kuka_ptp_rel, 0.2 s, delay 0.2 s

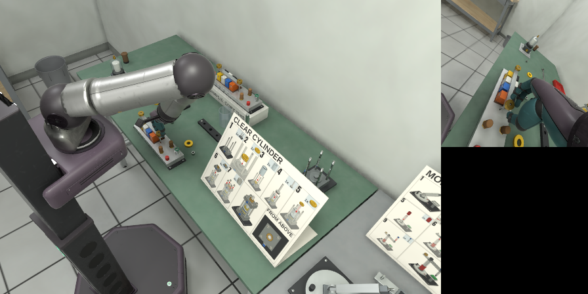R joints 55 72 40 124 141 -1 113, 368 46 92, 1 2 -100, 35 94 2, 22, tips 14 28 123, 22 72 126, 5 58 121, -10 42 56, -22 41 52. Torso joints 846. Base. Camera -174 -697 1009, 51 41 -75, 63 -78 0

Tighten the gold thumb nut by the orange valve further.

PTP_REL {A1 1.21, A2 1.51, A3 6.01, A4 -2.73, A5 -1.72, A6 -12.00, A7 -4.82}
GRIP(43.3)
SET_index({index_x 0.4, index_y -1.3, index_z -0.5})
SET_middle({middle_x 0.0, middle_y -8.4, middle_z -0.2})
SET_ring({ring_x 0.0, ring_y 0.7, ring_z -2.3})
SET_little({little_x -1.0, little_y 0.9, little_z 0.8})
